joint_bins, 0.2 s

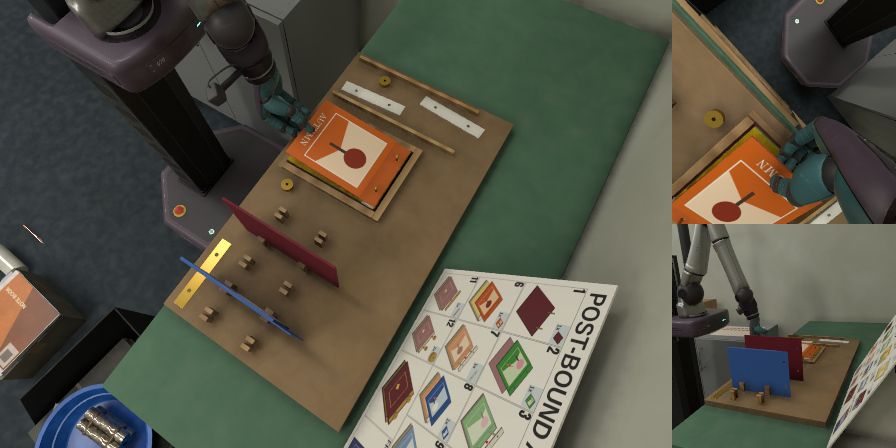R joints -1 27 4 135 36 1 140, 435 26 63, 81 14 -57, -56 -8 -82, 12, tips 15 32 125, 20 59 125, 4 59 124, -13 59 122, -28 57 109. Torso joints 718. Base. Camera 741 -293 702, -21 27 -94, 84 53 -4

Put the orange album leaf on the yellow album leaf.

125 118 126 137 130 129 128 32 128 128 128 128 128 128 128 128 128 128 128 128 128 128 128 128 128 128 128
